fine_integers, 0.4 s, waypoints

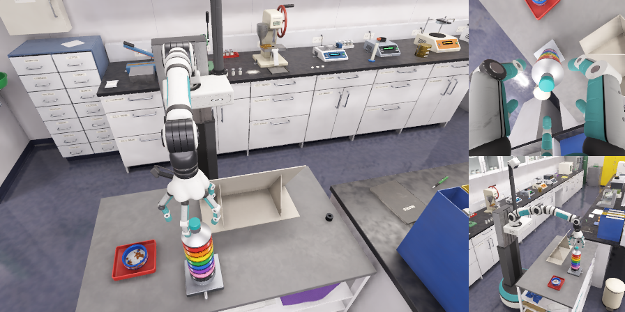R 807 -54 355, 5 -1 -100, 0 100 -1, 115, tips 0 -66 146, 63 -20 146, 38 53 146, -38 53 146, -62 -20 146. Base. Camera 1287 -45 943, -75 17 -64, 23 97 -1
80682,-5355,35487,-1,30877,-109,11457,0,-6557,14633,6278,-2032,14634,3833,5285,14629,-3810,5267,14630,-6207,-1985,14647,0,0,0

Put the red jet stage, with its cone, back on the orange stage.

75132,-4956,38191,76,30923,-104,11559,0,-6594,14633,6328,-2061,14629,3905,5327,14607,-3855,5313,14625,-6201,-1940,14631,20,-58,-1
